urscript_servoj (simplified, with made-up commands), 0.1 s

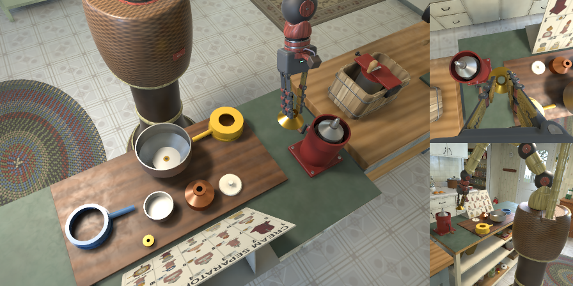R joints -4 39 3 108 -54 16 -98, 697 -19 255, 35 -20 -91, -48 -88 1, 25. Torso joints 464. Base. Camera 847 -585 907, -32 42 -85, 76 64 3
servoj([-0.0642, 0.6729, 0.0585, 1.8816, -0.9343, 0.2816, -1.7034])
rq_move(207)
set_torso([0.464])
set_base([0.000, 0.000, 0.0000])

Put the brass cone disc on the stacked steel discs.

servoj([-0.1034, 0.7315, -0.0249, 1.8059, -0.7036, 0.3450, -1.9418])
rq_move(255)
